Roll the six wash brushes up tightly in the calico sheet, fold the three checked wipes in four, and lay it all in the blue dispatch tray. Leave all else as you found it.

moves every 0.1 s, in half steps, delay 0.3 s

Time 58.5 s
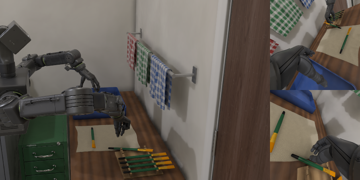C519 R487676594495600493544509590009t512529604i520550605m505550605r492534555l482533550e456603510 L441651676500600500406500533081t513510603i518411604m503410605r489410602l476412586e353624714

R513508491501494494500
R520512485502492492500t500497500i500503500m500502500
R527516482503488490500t500497500i500503500m500503500
R530520479503488488500
R535520479502486486500t500496500i500503500m500504500
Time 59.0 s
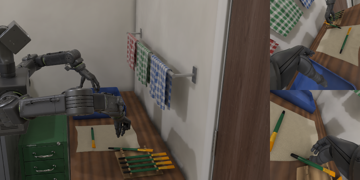C519 R488676594496600493543508590012t512527604i520552605m505552605r492534555l482533550e456604510 L441651677500600500406500533081t513510603i518411604m503410605r489410602l476412586e353624714

R535522477502486486500
R533522478502486486500t500496500i500504500m500504500
R529522481503488488500
R523522484
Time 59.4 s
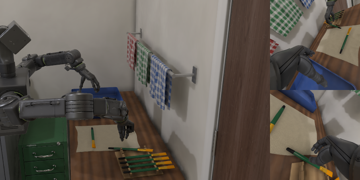C519 R493679591503600494537504593019t512524604i520555605m505555605r492534555l482533550e456607508 L441651677500600500406500533081t513510603i518411604m503410605r489410602l476412586e353624714

R517524488501494494500
R510524494
R504526495
R504524497
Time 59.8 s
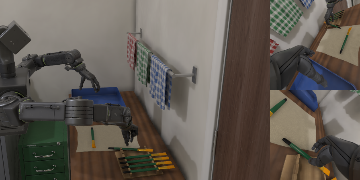C519 R499683588510599496530501595026t512520604i520559605m505559605r492534555l482533550e457612506 L441651676500600500406500533081t513510603i518411604m503410605r489410602l476412586e353624714

R501522498
R501516498
R499510497
Re502498505
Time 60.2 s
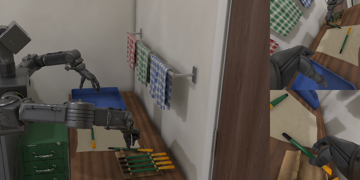C519 R501687587511599496529500596027t512520604i520559605m505559605r492534555l482533550e457614506 L441651677500600500406500533081t513510603i518411604m503410605r489410602l476412586e353624714

hold
hold
hold
hold
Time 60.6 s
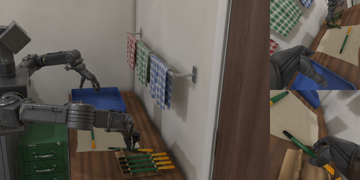C519 R501690587511599496529500596027t512520604i520559605m505559605r492534555l482533550e457615507 L441651676500600500406500533081t513510603i518411604m503410605r489410602l476412586e353624714

R498500499
R498502499
R500504500502500501500
R500506500
R498506499
R498506499
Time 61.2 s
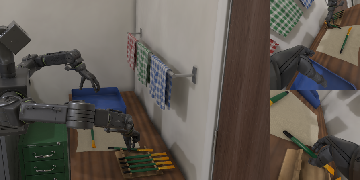C519 R501690587511599496529500596027t512520604i520559605m505559605r492534555l482533550e458615507 L441651676500600500406500533081t513510603i518411604m503410605r489410602l476412586e353624714

hold
hold
Rt501504500i500498500m500498500
R499502497t501506500i500496500m500495500
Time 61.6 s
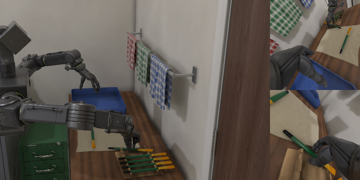C519 R501691587511599497529500596027t512520604i520559605m505559605r492534555l482533550e458616507 L441651676500600500406500533081t513510603i518411604m503410605r489410602l476412586e353624714

hold
Rt501506500i500496500m500495500
Rt500505500i500496500m500495500
Rt500506499i500496500m500495500
Rt500507499i500496500m500495500
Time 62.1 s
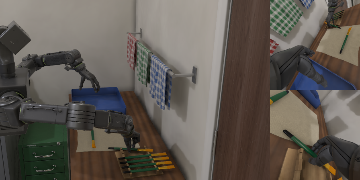C519 R501691587511599497529500596021t512522605i520556605m505555605r492534555l482533550e458616507 L441651676500600500406500533081t513510603i518411604m503410605r489410602l476412586e353624714

Ri500496500m500497500
Rt501505499i499499500m500499499
Rt501508498i499499499m500497498r500500498l500500498
hold
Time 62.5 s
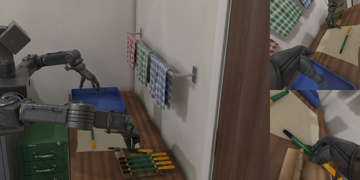C519 R501691587511599497529500596012t512526605i520551605m505550605r492534555l482533550e458616507 L441651676500600500406500533081t513510603i518411604m503410605r489410602l476412586e353624714

Rt501509498i500497499m500496499r500500497
Rl501500498
Rr500500498
Rt501503499i500498500r500500498l500500498
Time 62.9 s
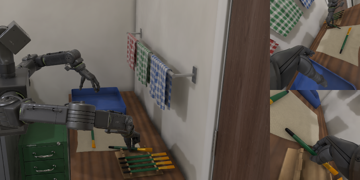C519 R501691587511599497529500596006t512530604i520549605m505548604r492534554l482533549e458616507 L441651676500600500406500533081t513510603i518411604m503410605r489410602l476412586e353624714

Rt501503499m500499500r500500498l500500498
hold
Rt500499500r499501499l500501499
Rt500498501
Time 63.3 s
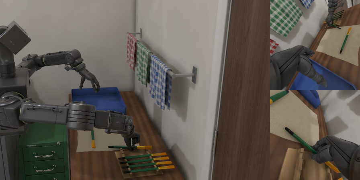C519 R501691587511599497529500596000t513535603i520548604m505546604r492533551l483533546e458616507 L441651676500600500406500533081t513510603i518411604m503410605r489410602l476412586e353624714

Rl500501500
Rm500501500r500501501l500500501
Rt500499500
hold
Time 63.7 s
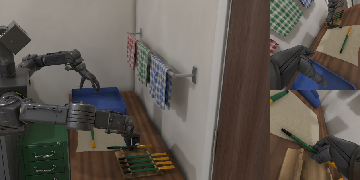C519 R501691587511599497529500596000t513535603i520547604m505545604r492534550l482534545e458616507 L441651677500600500406500533081t513510603i518411604m503410605r489410602l476412586e353624714

hold
R498498499
R498496499
R498494499
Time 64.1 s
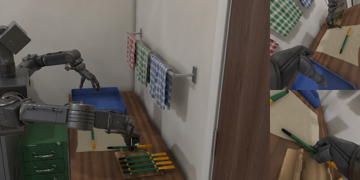C519 R501691587511599497529500596000t513535603i520546604m505546604r492535551l482534546e458616507 L441651677500600500406500533081t513510603i518411604m503410605r489410602l476412586e353624714

R498492499501502498500
R498490499
R498488499t499495502i500502501m500501501r500499505l501499504
R498486499t500499500i500501500m500499500r500499504l501499503
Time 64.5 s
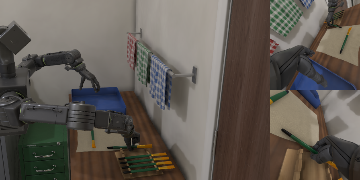C519 R501691587511599497529500596000t513534603i520546604m505546604r492535551l482534546e458616507 L441651676500600500406500533081t513510603i518411604m503410605r489410602l476412586e353624714

R496484500t500501500i500499500m500499500r500500501l500500501
R496482500r500500498l500501498
R493482501
R493480501r500500498
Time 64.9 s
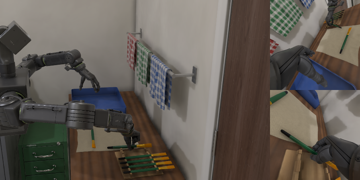C519 R501689587511599497530499595002t513532604i520547605m505546605r492534554l482533549e457615507 L441651676500600500406500533081t513510603i518411604m503410605r489410602l476412586e353624714

R493478501t500501500
R495478502r500501499
R496480500
R496484500m500501500
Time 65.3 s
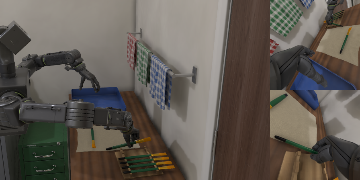C519 R500686588512599497530499596000t513534603i520546605m505545604r492534552l482534547e457614506 L441651676500600500406500533081t513510603i518411604m503410605r489410602l476412586e353624714

R496488500t500499500
R496490500r500500501
Rt500498500l500499501
R498496499t500499500r500499502
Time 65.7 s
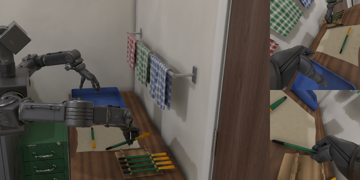C519 R500683588511599497530499595000t513534603i520546605m505546604r492535551l482534547e456612506 L441651677500600500406500533081t513510603i518411604m503410605r489410602l476412586e353624714

Rt500502500m500499500r500500501
Ri500499500r500500499
Rl500501499
Rt500502499m500498499
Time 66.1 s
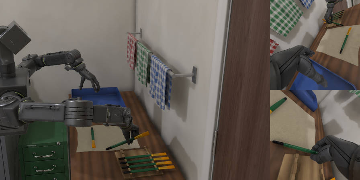C519 R499683588511599497530499595001t513533604i520546605m505546604r492534553l482533548e456612505 L441651676500600500406500533081t513510603i518411604m503410605r489410602l476412586e353624714

Rt501506498i499497499m499496499r500501498l501501498
Rt501508497i499496498m499496498r500500498
Rr500500498l500501498
Rt501507497i499496498m500497498r500500498
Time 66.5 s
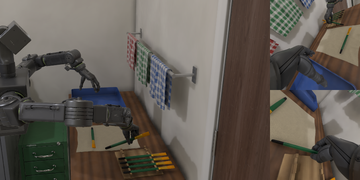C519 R500683588511599497530499595000t513535603i520546605m505544604r492534551l482534547e456612505 L441651676500600500406500533081t513510603i518411604m503410605r489410602l476412586e353624714

Rt499495502i500502501m501502502r500500502l500499502
Rt499498502i500499501m501499502r500499506l500498505
hold
Rt500502500i500496500
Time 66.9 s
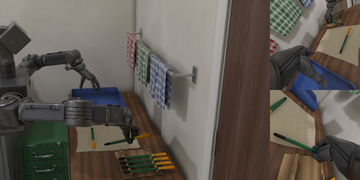C519 R500683588511599497530499595000t513538602i519544604m505543603r492535549l482535545e456612505 L441651676500600500406500533081t513510603i518411604m503410605r489410602l476412586e353624714

Rt501506498i500498499m499497498
Rt501512495i499495498m499494497r500500498l501501498
Rt502517492i498493496m499492495
Rr500500497
